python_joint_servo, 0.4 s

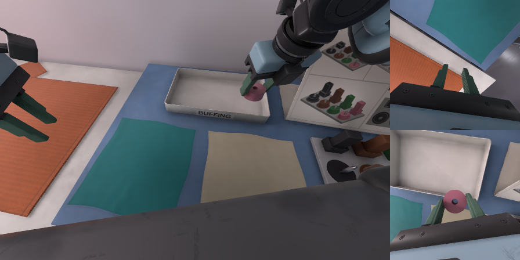R joints 136 51 -83 125 91 -93 69, 466 -200 128, 29 3 -96, 9 -100 -1, 51. L joints 133 60 -75 124 108 -106 -20, 402 266 140, 0 0 -100, -100 -5 0, 34. Torso joints 327. Base. Camera 209 -10 364, 54 -7 -84, -14 -99 0
right.servo_j([2.367, 0.886, -1.440, 2.175, 1.592, -1.631, 1.207])
right.gripper.move(0.051)
left.servo_j([2.325, 1.045, -1.318, 2.169, 1.892, -1.857, -0.342])
left.gripper.move(0.034)
torso.move(0.327)
base.move(0.000, 0.000, 0.000)

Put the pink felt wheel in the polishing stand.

right.servo_j([2.423, 1.261, -1.421, 2.334, 1.675, -1.738, 1.293])
right.gripper.move(0.041)
left.servo_j([2.329, 1.044, -1.316, 2.168, 1.896, -1.860, -0.342])
torso.move(0.325)
